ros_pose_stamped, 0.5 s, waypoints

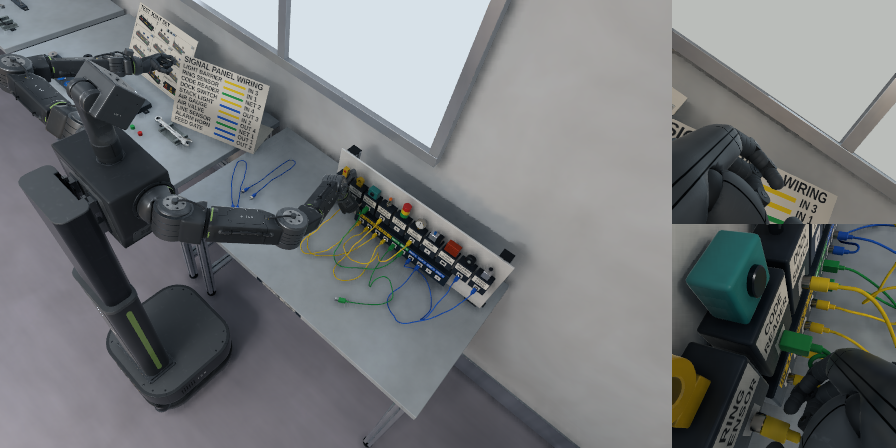R 693 -340 149, 58 45 -68, 1 -84 -54, 14, tips 14 20 90, 14 57 91, 5 37 62, -8 34 55, -18 33 50. L 507 404 389, 55 -79 -26, -82 -57 0, 15, tips 14 -21 90, 14 -59 92, 5 -37 62, -9 -34 55, -18 -33 50. Base. Camera -231 -891 1390, 51 33 -79, 66 -74 13
right_pose: {position: {x: 0.6930, y: -0.3404, z: 0.1488}, orientation: {x: -0.914, y: 0.079, z: -0.292, w: 0.271}}
right_gripper: {position: 0.0142}
right_thumb: {thumb_x: 0.0140, thumb_y: 0.0203, thumb_z: 0.0903}
right_index: {index_x: 0.0142, index_y: 0.0575, index_z: 0.0913}
right_middle: {middle_x: 0.0051, middle_y: 0.0368, middle_z: 0.0624}
right_ring: {ring_x: -0.0084, ring_y: 0.0338, ring_z: 0.0554}
right_little: {little_x: -0.0180, little_y: 0.0328, little_z: 0.0502}
left_pose: {position: {x: 0.5065, y: 0.4042, z: 0.3888}, orientation: {x: 0.704, y: -0.367, z: 0.538, w: 0.282}}
left_gripper: {position: 0.0146}
left_thumb: {thumb_x: 0.0144, thumb_y: -0.0207, thumb_z: 0.0902}
left_index: {index_x: 0.0140, index_y: -0.0586, index_z: 0.0918}
left_middle: {middle_x: 0.0054, middle_y: -0.0370, middle_z: 0.0621}
left_ring: {ring_x: -0.0087, ring_y: -0.0336, ring_z: 0.0552}
left_little: {little_x: -0.0179, little_y: -0.0330, little_z: 0.0499}
base: {forward: 0.0000, left: 0.0000, turn_left: 0.000}

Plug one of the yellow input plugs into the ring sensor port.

right_pose: {position: {x: 0.6992, y: -0.3368, z: 0.1413}, orientation: {x: -0.913, y: 0.078, z: -0.295, w: 0.272}}
right_gripper: {position: 0.0141}
right_thumb: {thumb_x: 0.0140, thumb_y: 0.0203, thumb_z: 0.0902}
right_index: {index_x: 0.0136, index_y: 0.0584, index_z: 0.0913}
right_middle: {middle_x: 0.0050, middle_y: 0.0369, middle_z: 0.0624}
right_ring: {ring_x: -0.0085, ring_y: 0.0337, ring_z: 0.0555}
right_little: {little_x: -0.0181, little_y: 0.0328, little_z: 0.0505}
left_pose: {position: {x: 0.5069, y: 0.4038, z: 0.3888}, orientation: {x: 0.709, y: -0.364, z: 0.534, w: 0.282}}
left_gripper: {position: 0.0143}
left_thumb: {thumb_x: 0.0143, thumb_y: -0.0201, thumb_z: 0.0907}
left_index: {index_x: 0.0139, index_y: -0.0585, index_z: 0.0914}
left_middle: {middle_x: 0.0054, middle_y: -0.0370, middle_z: 0.0620}
left_ring: {ring_x: -0.0088, ring_y: -0.0336, ring_z: 0.0550}
left_little: {little_x: -0.0173, little_y: -0.0334, little_z: 0.0494}
base: {forward: 0.0001, left: 0.0007, turn_left: 0.000}
